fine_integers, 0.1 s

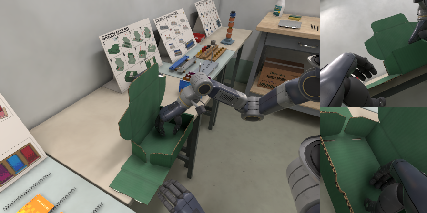R 505 -44 817, 1 0 -100, 77 64 0, 29, tips 15 25 124, 21 69 125, 4 69 125, -13 70 121, -28 72 109. L 366 177 810, 80 -38 -46, -49 1 -87, 49, tips 15 -14 124, 21 -79 126, 4 -79 125, -12 -80 122, -28 -82 109. Base. Camera 211 515 1402, 42 -69 -59, -86 -52 0
50462,-4367,81735,13312,28361,9,2928,1461,2453,12403,2077,6882,12515,369,6879,12501,-1281,6957,12130,-2772,7196,10922,36611,17708,81026,-14473,18471,-12719,4949,1497,-1445,12430,2110,-7902,12552,443,-7886,12538,-1227,-8041,12182,-2773,-8176,10894,0,0,0

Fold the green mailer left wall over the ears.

50367,-4395,80608,13278,28421,-96,2603,1564,2724,12404,2142,6788,12520,373,6857,12497,-1279,6963,12127,-2780,7210,10923,36230,17657,78632,-13441,18086,-13079,4992,1510,-1424,12431,2087,-7983,12552,442,-7810,12537,-1229,-8025,12180,-2772,-8179,10892,0,6,0
